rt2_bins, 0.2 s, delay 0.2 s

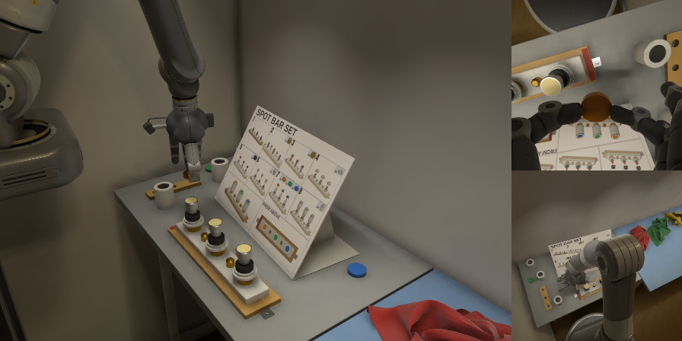R 425 51 154, 1 4 -100, 24 97 5, 34, tips 0 -31 158, 30 95 176, 0 27 160, -30 100 175. Camera 76 -922 664, 43 78 -45, 87 -49 -2

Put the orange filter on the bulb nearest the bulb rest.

0 121 113 121 128 129 127 222 128 128 128 128 128 128 128 128 128 128 128 128
